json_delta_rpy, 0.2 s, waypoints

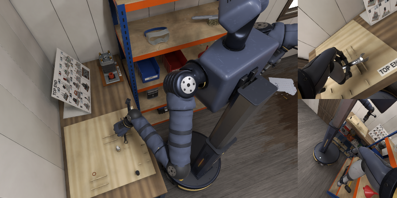R 18 -466 242, 0 0 -100, 13 99 0, 96, tips 15 -12 123, 21 106 124, 4 106 125, -13 107 122, -28 104 102. L 253 439 125, 7 -19 -98, -37 -92 15, 2, tips 18 -34 107, 19 -55 108, 6 -45 63, -10 -43 56, -22 -42 51. Base. Camera -226 557 1135, 47 -30 -83, -58 -81 -4

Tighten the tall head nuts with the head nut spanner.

{"right": {"position": {"x": -1.0, "y": -0.4, "z": -0.2}, "rotation": {"roll": 0.0, "pitch": -0.1, "yaw": 0.0}, "thumb": {"thumb_x": 0.0, "thumb_y": 0.1, "thumb_z": 0.0}, "index": {"index_x": 0.0, "index_y": -0.1, "index_z": 0.0}, "middle": {"middle_x": 0.0, "middle_y": -0.1, "middle_z": 0.0}, "ring": {"ring_x": 0.0, "ring_y": -0.1, "ring_z": 0.0}}, "left": {"position": {"x": -25.0, "y": -3.5, "z": -12.1}, "rotation": {"roll": 0.4, "pitch": 0.3, "yaw": 2.0}, "grip": 0.00, "thumb": {"thumb_x": 0.8, "thumb_y": -6.6, "thumb_z": -4.6}, "index": {"index_x": 0.7, "index_y": 4.5, "index_z": -2.0}, "middle": {"middle_x": 0.0, "middle_y": -0.1, "middle_z": 0.0}, "ring": {"ring_x": -0.1, "ring_y": -0.2, "ring_z": -0.3}, "little": {"little_x": 0.5, "little_y": 0.5, "little_z": 0.9}}, "base": {"forward": 0.1, "left": 0.0, "turn_left": 0.0}}
